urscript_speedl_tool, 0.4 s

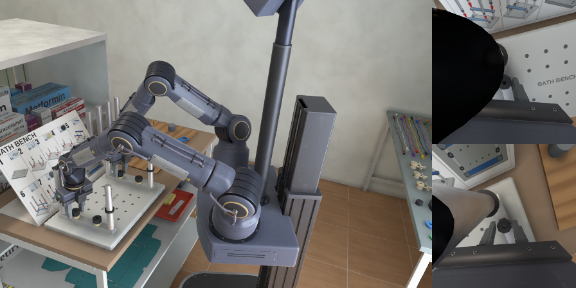R -337 832 1236, -11 99 8, 61 0 79, 36. L -430 834 972, -11 99 8, 61 0 79, 36. Base. Camera 1618, 4 47 88, 100 -8 0

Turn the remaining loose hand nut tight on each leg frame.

speedl(in_tool([0.002, 0.002, 0.002, 0.31, 0.00, -2.18]), a=5) # right
rq_move(171) # right
speedl(in_tool([0.001, 0.002, -0.001, 0.32, 0.00, -2.17]), a=5) # left
rq_move(170) # left
set_base([0.000, 0.000, 0.000])
